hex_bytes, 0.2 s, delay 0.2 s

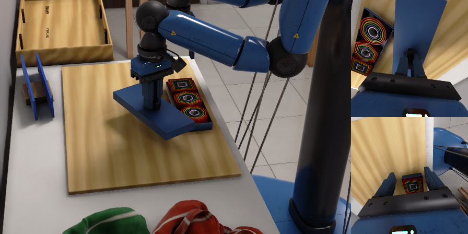R 17 728 1498, 0 100 0, 98 0 19, 76. L -45 728 1230, 0 100 -1, -81 0 -59, 14. Base. Camera 1550, 1 53 85, 100 -2 0

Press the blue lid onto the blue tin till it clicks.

80080080080080080031B74F79E80A7FE80A9AFEB4800800800
